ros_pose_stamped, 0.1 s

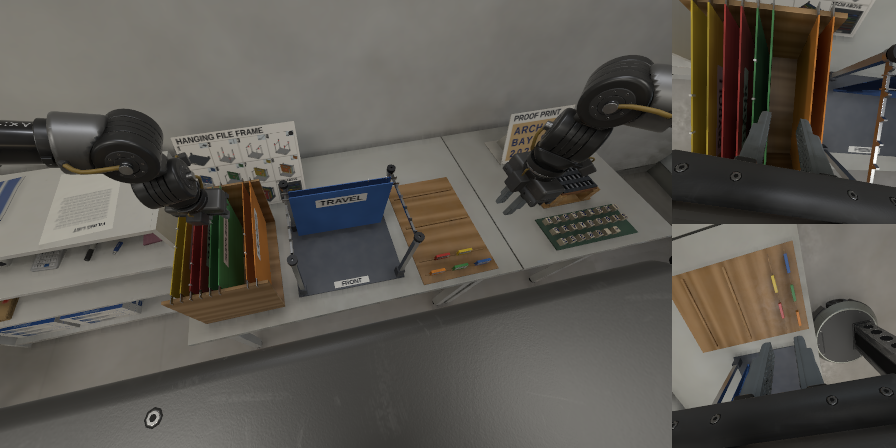R 385 -493 344, 0 0 -100, -100 1 0, 24. L 518 200 322, 32 -4 -95, -14 -99 -1, 31. Base. Head -12 59. Camera 116 -15 859, 50 -11 -86, -21 -98 0
right_pose: {position: {x: 0.3846, y: -0.4929, z: 0.3440}, orientation: {x: -0.704, y: 0.710, z: -0.001, w: 0.000}}
right_gripper: {position: 0.0240}
left_pose: {position: {x: 0.5181, y: 0.1998, z: 0.3218}, orientation: {x: 0.984, y: -0.070, z: 0.161, w: 0.007}}
left_gripper: {position: 0.0306}
base: {forward: 0.0000, left: 0.0000, turn_left: 0.000}
head: {pan: -0.210, tilt: 1.032}

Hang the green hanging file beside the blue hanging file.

right_pose: {position: {x: 0.3847, y: -0.4928, z: 0.3440}, orientation: {x: -0.704, y: 0.710, z: -0.001, w: 0.000}}
left_pose: {position: {x: 0.5116, y: 0.2289, z: 0.2992}, orientation: {x: 0.985, y: -0.005, z: 0.172, w: -0.001}}
